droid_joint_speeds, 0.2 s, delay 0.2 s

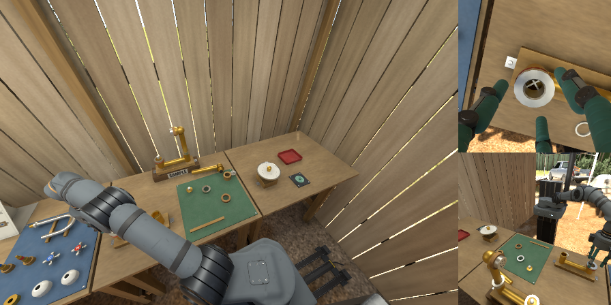R joints -70 29 61 46 -25 86 137, 493 481 119, 0 1 -100, 86 -51 0, 69. Torso joints 823. Base. Camera 17 134 809, 69 -31 -66, -41 -91 0

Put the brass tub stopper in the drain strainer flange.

[-0.22, 0.58, -0.49, 0.64, 0.36, -0.72, -0.01, 0.65, 0.008, 0.000, 0.000, 0.00]
